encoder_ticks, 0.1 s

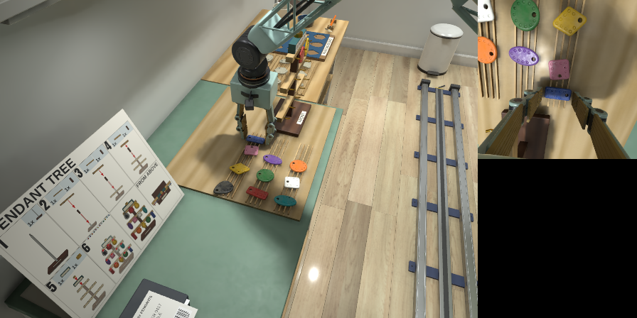R joints 8 55 81 -14 42 80, 950 -181 889, 4 -17 -99, 98 21 0, 71. Torso joints 160. Base. Camera 479 644 1656, 40 -61 -68, -84 -55 0
2137,2669,2971,1888,2523,2960,71,160,0,0,2048

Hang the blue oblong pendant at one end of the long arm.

2137,2669,2971,1888,2522,2960,56,160,0,0,2048
